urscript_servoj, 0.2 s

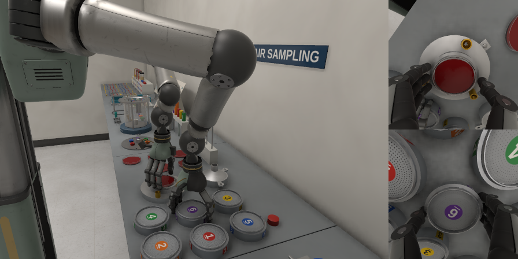R joints 81 33 -126 109 -53 -21 30, 396 -181 24, 1 -1 -100, -66 75 -2, 103, tips 0 -60 146, 23 56 148, 0 60 147, -23 57 148. L joints 76 8 -114 105 -67 -19 49, 345 -1 56, -1 -1 -100, 73 69 -2, 95, tips 0 58 145, 23 -51 147, 0 -54 146, -23 -51 147. Torso joints 855. Base. Camera 152 -817 527, 34 88 -32, 93 -36 2
servoj([1.4099, 0.5842, -2.1961, 1.8940, -0.9207, -0.3582, 0.5204]) # right
rq_move(47) # right
set_thumb([0.000, -0.060, 0.146]) # right
set_index([0.023, 0.056, 0.148]) # right
set_middle([0.000, 0.060, 0.147]) # right
set_ring([-0.023, 0.057, 0.148]) # right
servoj([1.3279, 0.1461, -1.9944, 1.8356, -1.1729, -0.3390, 0.8546]) # left
rq_move(64) # left
set_thumb([0.000, 0.058, 0.145]) # left
set_index([0.023, -0.051, 0.147]) # left
set_middle([0.000, -0.054, 0.146]) # left
set_ring([-0.023, -0.051, 0.147]) # left
set_torso([0.855])
set_base([0.000, 0.000, 0.0000])

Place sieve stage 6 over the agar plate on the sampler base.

servoj([1.4094, 0.5848, -2.1959, 1.8935, -0.9197, -0.3566, 0.5191]) # right
rq_move(79) # right
set_thumb([0.000, -0.038, 0.146]) # right
set_index([0.023, 0.045, 0.148]) # right
set_middle([0.000, 0.043, 0.148]) # right
set_ring([-0.023, 0.045, 0.148]) # right
rq_move(56) # left
set_thumb([0.000, 0.059, 0.145]) # left
set_index([0.023, -0.057, 0.147]) # left
set_middle([0.000, -0.057, 0.146]) # left
set_ring([-0.023, -0.057, 0.147]) # left
set_base([0.000, 0.000, -0.0003])
